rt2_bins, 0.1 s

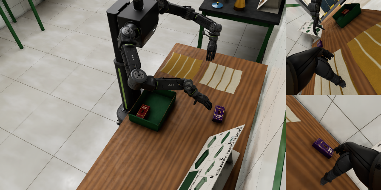R 609 -261 903, 11 2 -99, 99 10 11, 81, tips 13 -11 103, 18 89 104, 3 90 106, -11 90 102, -23 88 86. L 508 184 929, 0 0 -100, -18 98 0, 77, tips 13 6 105, 18 -84 106, 4 -84 106, -11 -85 102, -23 -84 88. Base. Camera 770 -1213 2075, -35 56 -75, 89 46 -7

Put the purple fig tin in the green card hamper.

0 141 134 128 128 127 127 0 128 128 128 128 128 128 128 128 128 128 128 128 128 128 128 128 128 128 128 128 128 9 128 128 128 128 128 128 128 128 128 128 128 128 128 128 128 128 128 128
